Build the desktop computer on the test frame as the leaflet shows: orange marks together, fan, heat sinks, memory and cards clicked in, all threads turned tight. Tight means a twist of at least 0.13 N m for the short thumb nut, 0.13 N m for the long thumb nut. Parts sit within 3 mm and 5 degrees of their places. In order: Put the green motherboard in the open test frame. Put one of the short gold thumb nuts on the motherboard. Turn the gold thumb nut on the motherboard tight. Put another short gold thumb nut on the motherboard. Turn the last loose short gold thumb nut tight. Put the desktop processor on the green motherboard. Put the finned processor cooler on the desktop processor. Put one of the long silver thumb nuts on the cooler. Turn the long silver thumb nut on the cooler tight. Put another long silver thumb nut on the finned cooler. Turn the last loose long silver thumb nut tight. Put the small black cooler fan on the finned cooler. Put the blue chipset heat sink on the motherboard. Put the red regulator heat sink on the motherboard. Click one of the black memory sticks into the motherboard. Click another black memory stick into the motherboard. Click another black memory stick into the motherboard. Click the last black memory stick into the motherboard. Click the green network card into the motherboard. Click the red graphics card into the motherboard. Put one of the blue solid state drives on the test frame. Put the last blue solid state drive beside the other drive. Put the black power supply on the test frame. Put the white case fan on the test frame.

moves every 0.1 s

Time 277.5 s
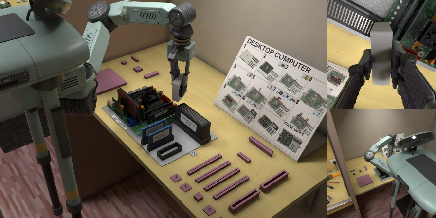C537 R517681539500600501413500549024e447643591

R488498436499517500500e532494489
R488501438499517500500e533491486
R489507438499517500500e536491483
R489513439499516501500e544499481
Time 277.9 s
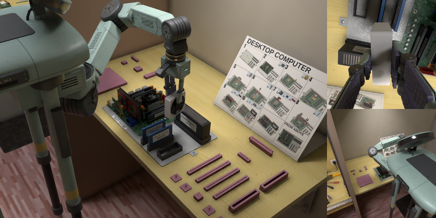C537 R511682512501600501428499569024e461639585

R490525444499514501500e544506482
R492535454498512500500e542517485
R495537471498508500500e535528492
R498533486499504500500e522525498
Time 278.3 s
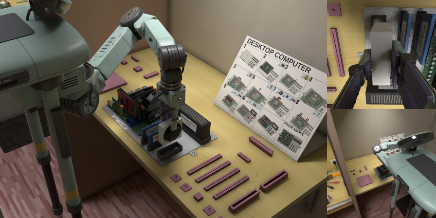C537 R507693494500600501440499580024e479645578

R499519496
R499506499
hold
hold
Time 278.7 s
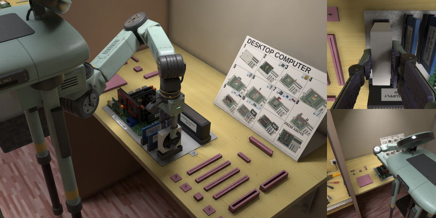C537 R507700492500600500442500581024e481648578

R501500500
R501502500
R500503499499500500500
R500504499
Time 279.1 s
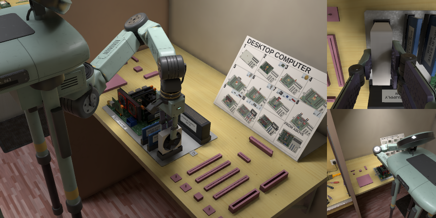C537 R507701492500600499442500581024e481649578

R500505500
R500505500
R500504500
R500504500
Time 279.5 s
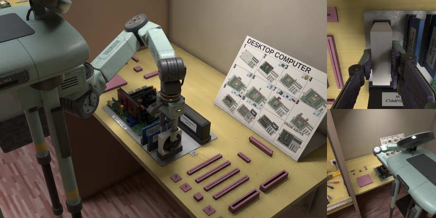C537 R507703492500600499442500581024e481650579

R500505500
R500505500
R500505500
R500505500
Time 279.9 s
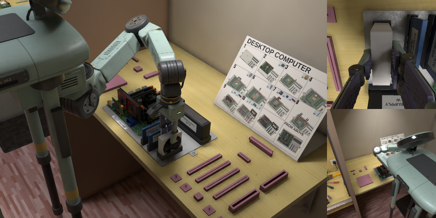C537 R507705492500600499442501581024e481651579

R500505500
R500505500
R500504500
R500502500
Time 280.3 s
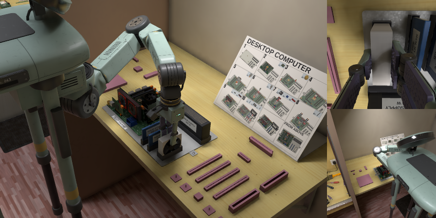C537 R507707492500600500442500581024e481651579

hold
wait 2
R500501500500500500510
hold
hold
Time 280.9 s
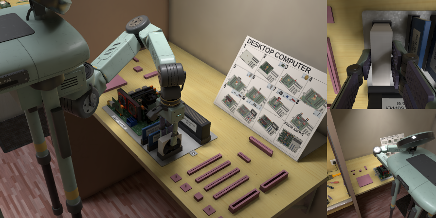C537 R507707492500600500442500581031e482651579

hold
R500498500
R500490500
R500480500
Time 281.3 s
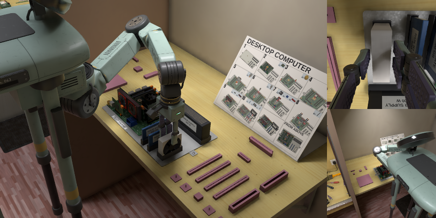C537 R507705492500600499442500581034e481651579

R499471501
R496464501500500500540
R489455503500500500540
R482448504500500501540
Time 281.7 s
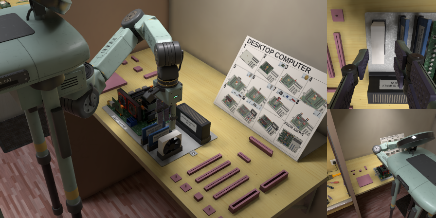C537 R505690493500600499442501581038e478645578

R477449505501500501540
R477457505501500500540
R483479504501500500540
R490497502500500501540
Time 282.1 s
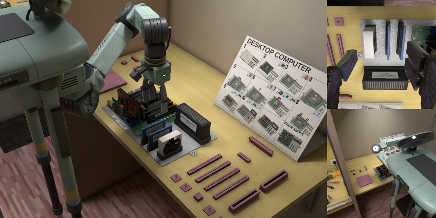C537 R496673495501600500442500581076e473638578

R496504501500500501540
R498502500500500501540
hold
R500500500
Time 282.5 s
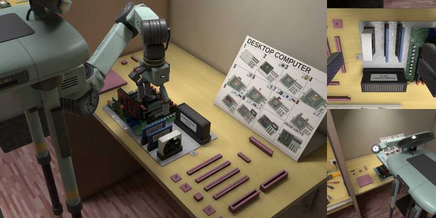C537 R495674495500600500442500581111e473639578

hold
hold
hold
hold
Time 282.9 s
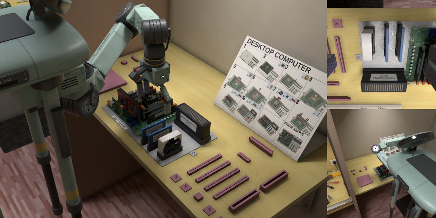C537 R495674495500600500442500581120e473639578

hold
hold
hold
hold
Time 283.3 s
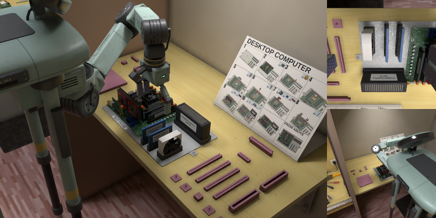C537 R495674495500600500442500581120e473639578

done
